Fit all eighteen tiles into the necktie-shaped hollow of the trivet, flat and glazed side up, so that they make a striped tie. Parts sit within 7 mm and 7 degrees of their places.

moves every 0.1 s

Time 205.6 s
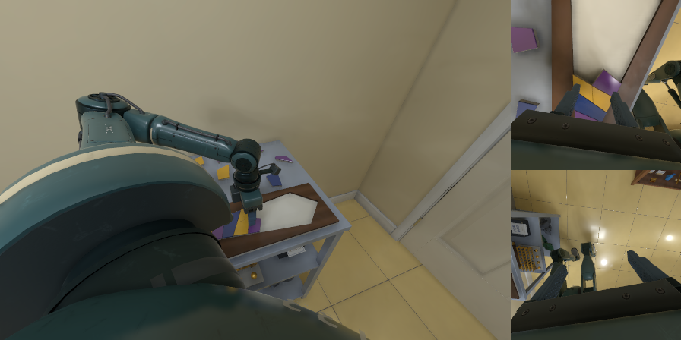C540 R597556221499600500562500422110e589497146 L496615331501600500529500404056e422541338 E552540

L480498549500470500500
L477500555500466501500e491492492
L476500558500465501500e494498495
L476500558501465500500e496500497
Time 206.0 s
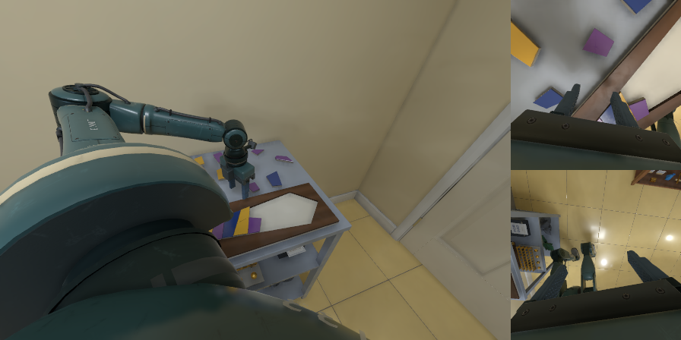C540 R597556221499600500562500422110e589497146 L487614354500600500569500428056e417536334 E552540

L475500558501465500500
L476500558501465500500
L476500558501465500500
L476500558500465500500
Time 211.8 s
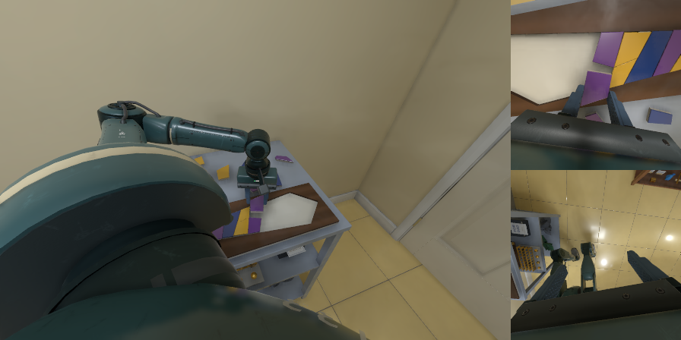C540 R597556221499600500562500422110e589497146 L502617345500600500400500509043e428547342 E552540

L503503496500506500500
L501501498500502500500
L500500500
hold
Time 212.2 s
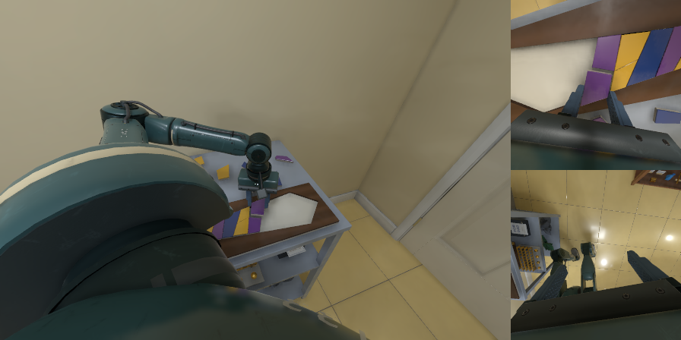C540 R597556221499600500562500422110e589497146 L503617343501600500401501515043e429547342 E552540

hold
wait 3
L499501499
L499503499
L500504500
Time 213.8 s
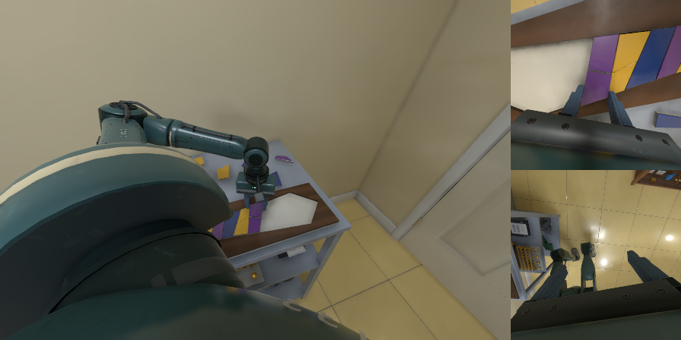C540 R597556221499600500562500422110e589497146 L501620343501600500401501515043e428547342 E552540

L500499500500500500510
L500499500500500500508
L500500500
hold
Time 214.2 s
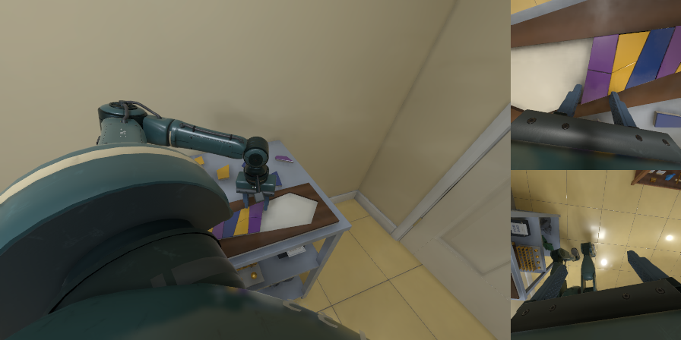C540 R597556221499600500562500422110e589497146 L501620343501600500401501515051e428547342 E552540

hold
hold
L500495500
L500490501
L499488507
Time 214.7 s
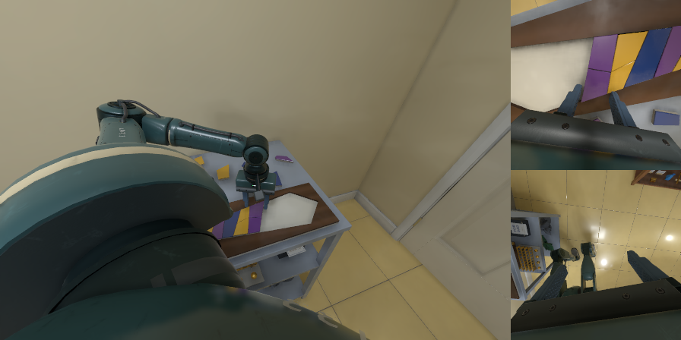C540 R597556221499600500562500422110e589497146 L501619343501600500401501515051e427546342 E552540

L497488515500501500509
L495491530500502500500
L493495544500503500500
L491498555500504500500
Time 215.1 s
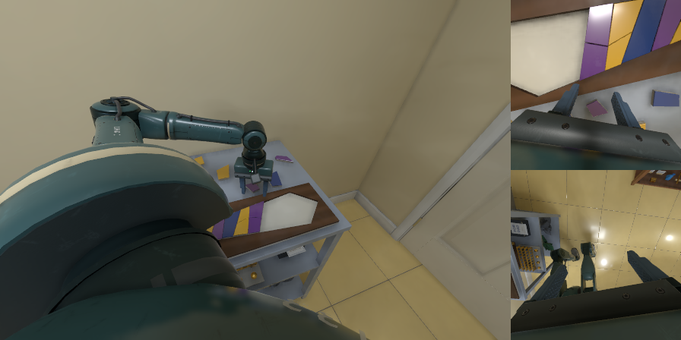C540 R597556221499600500562500422110e589497146 L500614353501600500401501517060e426545341 E552540

L489500561500504500500
L489501563500504500500
L489501563500504500500
L490505558501504501500
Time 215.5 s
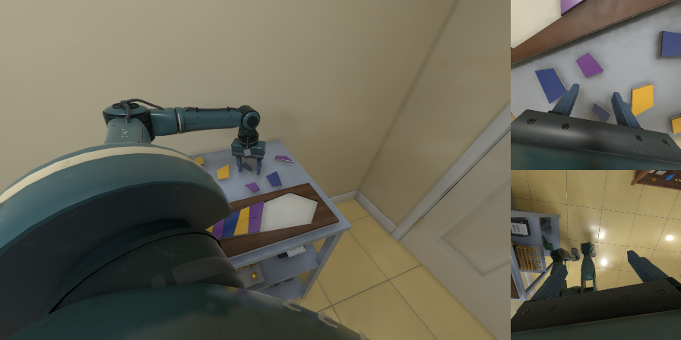C540 R597556221499600500562500422110e589497146 L494614384501600499403501524060e431548344 E552540

L492510549501503501500
L494512534501502500500
L497512520501502500500
L499508510
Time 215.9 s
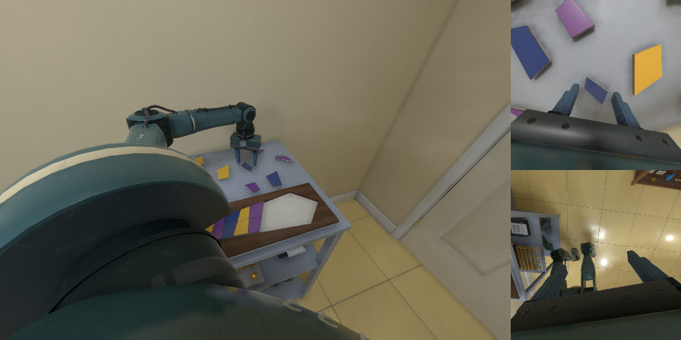C540 R597556221499600500562500422110e589497146 L492619399501600499404501528060e439553347 E552540

hold
L500501500
hold
hold
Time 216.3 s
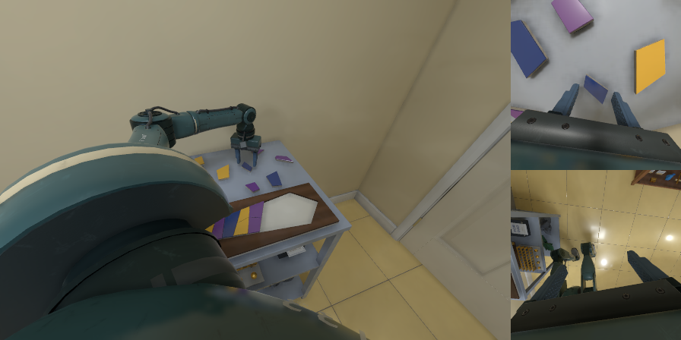C540 R597556221499600500562500422110e589497146 L492620400501600500404501528060e440553347 E552540

hold
hold
L499505500
L499509499
L500510499
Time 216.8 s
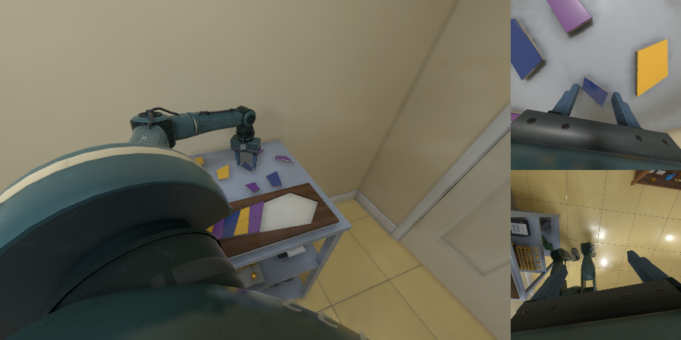C540 R597556221499600500562500422110e589497146 L491622400501600500404500528060e439554347 E552540

L501508500
L500505500
L500502500
hold
L501500500500500500476
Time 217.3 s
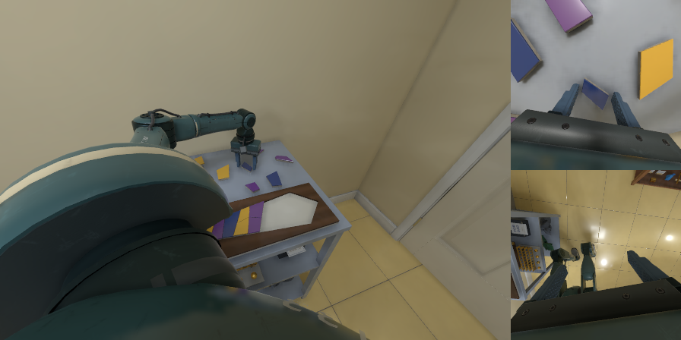C540 R597556221499600500562500422110e589497146 L491624400500600500404500528060e440555347 E552540

hold
hold
hold
hold
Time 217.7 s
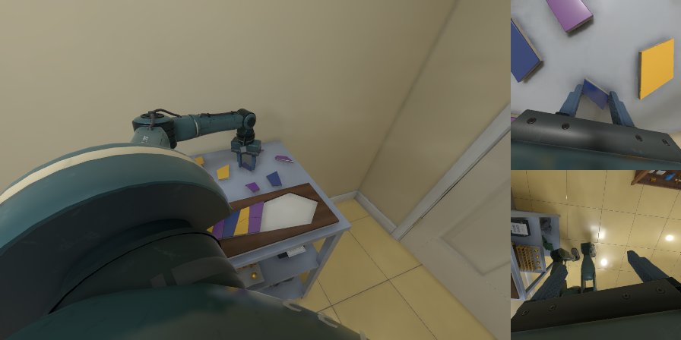C540 R597556221499600500562500422110e589497146 L492624400500600500404500528047e440555347 E552540

hold
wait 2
L500494500
L500487500500499500500
L501481496500495500500
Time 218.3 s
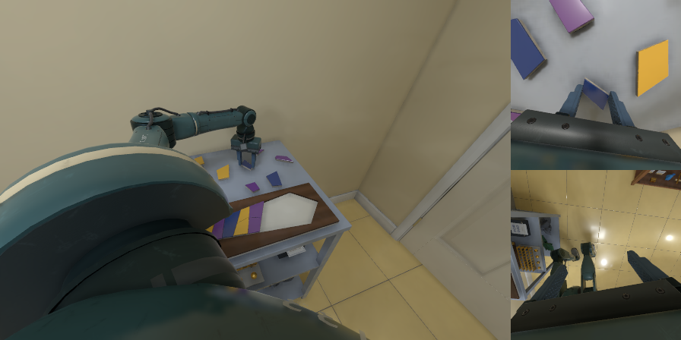C540 R597556221499600500562500422110e589497146 L492621400501600500404501527047e440554347 E552540

L503479491500490500500
L506484484500480500500
L509491477500471500500
L511497470500464500500
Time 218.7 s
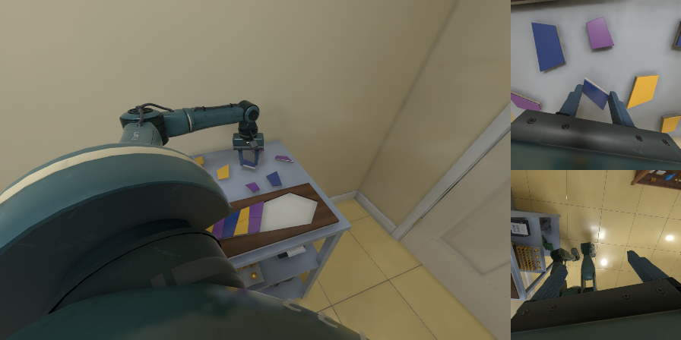C540 R597556221499600500562500422110e589497146 L495614391501600501400501492047e436551346 E552540

L512499466500459500500
L513500464500458500500
L513500465499457500500e496494499
L513500465499457499500
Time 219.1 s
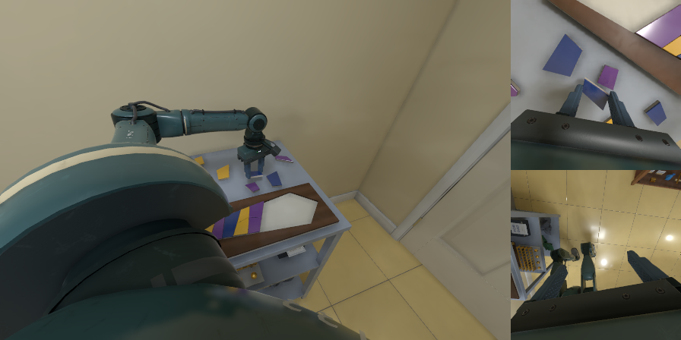C540 R597556221499600500562500422110e589497146 L500614378500600500420500440047e433549344 E552540

L513500465500457499500
L512501465500457500500
L513500465499457500500
L513500464499456500500
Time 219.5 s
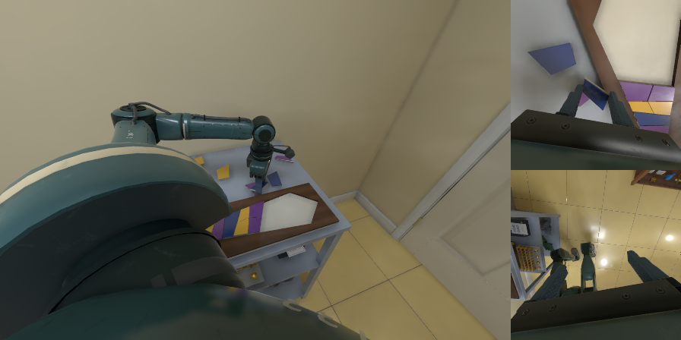C540 R597556221499600500562500422110e589497146 L506615362501600500473501404047e433549344 E552540

L513500465500457500500
L512502469500462500500
L510505474500467500500
L507507481499476500500
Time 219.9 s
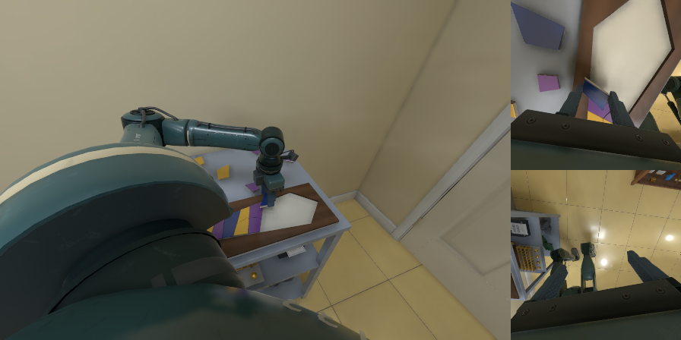C540 R597556221499600500562500422110e589497146 L511616348500600501531500405047e436552345 E552540

L504507489499486500500
L502504495500493499500
hold
L500500500500500500500
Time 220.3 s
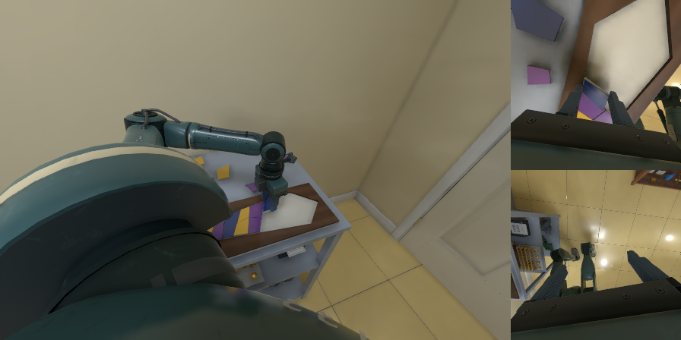C540 R597556221499600500562500422110e589497146 L512617345501600500544500410047e437553346 E552540

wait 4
L500500500
L500501500
L500503500
L500505500
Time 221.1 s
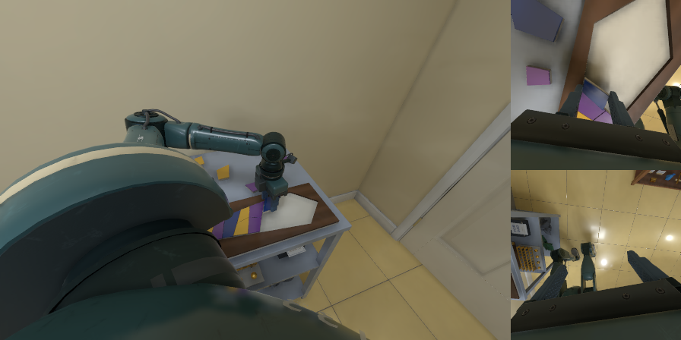C540 R597556221499600500562500422110e589497146 L512618345501600500543500410047e437554346 E552540

L500505500
L501504500
L500503500
L499502501
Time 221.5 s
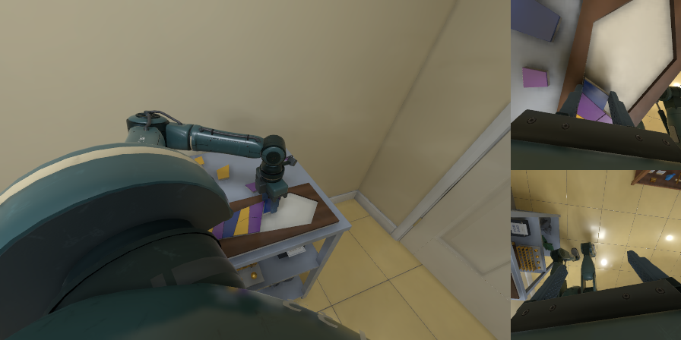C540 R597556221499600500562500422110e589497146 L512620345501600500543500410047e437554346 E552540

hold
L499500501
hold
hold
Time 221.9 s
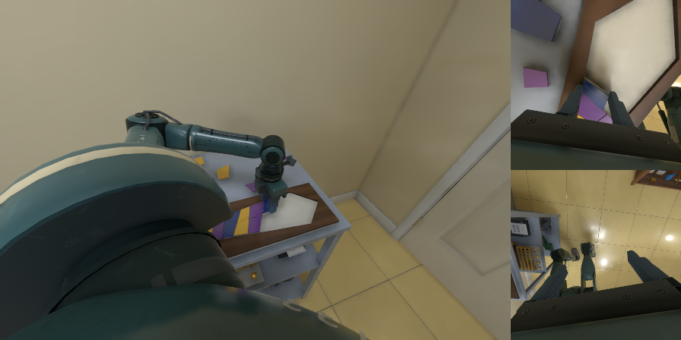C540 R597556221499600500562500422110e589497146 L512620345501600500543500410047e437554346 E552540

hold
L500500500500500500510
L500500500500500500508
hold
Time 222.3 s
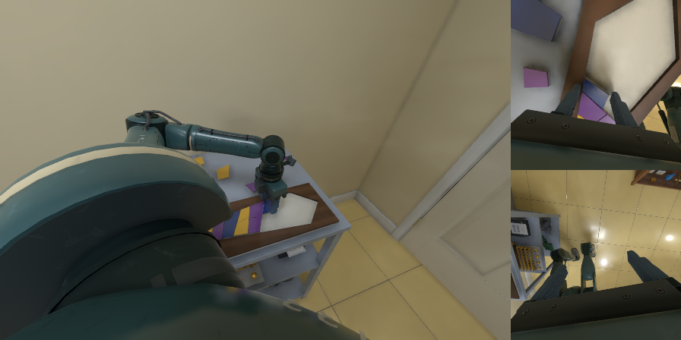C540 R597556221499600500562500422110e589497146 L512620345501600500543500410055e437554346 E552540

hold
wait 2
L500495500
L499490500500499500500
L494488502500495500500
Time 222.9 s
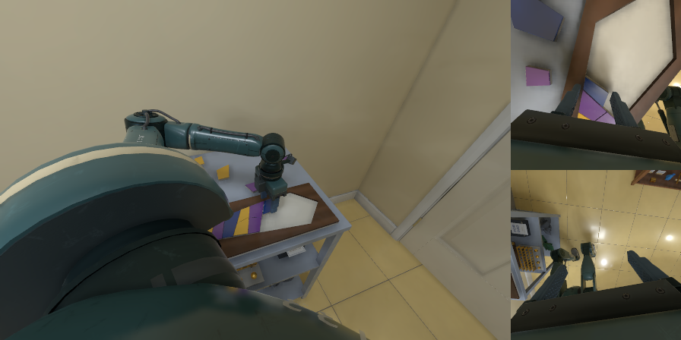C540 R597556221499600500562500422110e589497146 L511618345501600500544500410055e436553346 E552540

L486488505500488500517
L472491508500477500500
L458496512500467500500
L448498515500458500500
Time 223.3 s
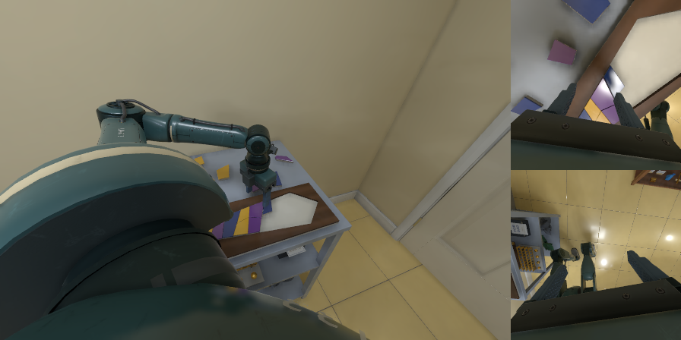C540 R597556221499600500562500422110e589497146 L499614349501600500571500430072e426545341 E552540

L442499517500452500500
L440500518500451500500e467464467
L441501519500451500500
L446504517500455500500
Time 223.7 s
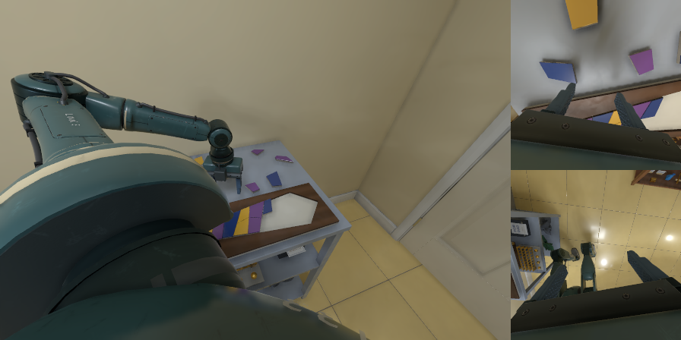C540 R597556221499600500562500422110e589497146 L477614356501600500599499488072e411529327 E552540

L453509514500462500500
L467512509500474500500
L481512506500485501500
L492508503500493501500
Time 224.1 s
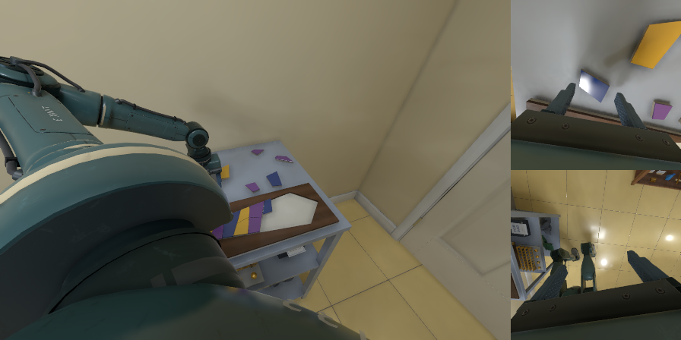C540 R597556221499600500562500422110e589497146 L458619362501600500592499540072e409524322 E552540

hold
L500500500500500500500
hold
hold
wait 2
